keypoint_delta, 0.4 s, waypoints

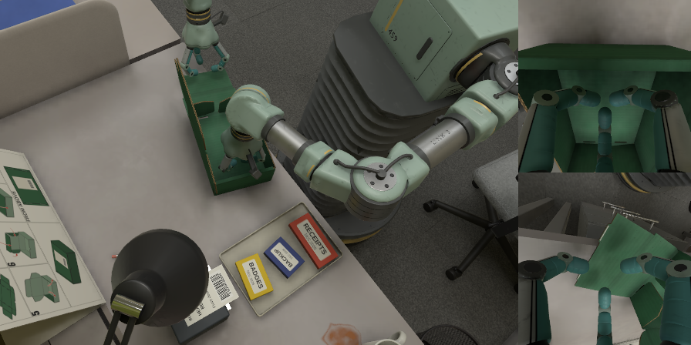R -42 877 736, 9 97 -24, 33 -26 -91, 44, tips 0 -30 133, 26 15 133, -26 15 133. L 60 873 460, -2 100 5, -64 3 -77, 14, tips 0 15 133, 13 -7 133, -13 -7 132. Base. Camera 1660, 12 89 44, 99 -13 0

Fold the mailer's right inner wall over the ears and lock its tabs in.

R500501500498500504501498496t500500500i500500500m500500500 L500521501502500503496500496t500500500i500500500m500500500 B500500500
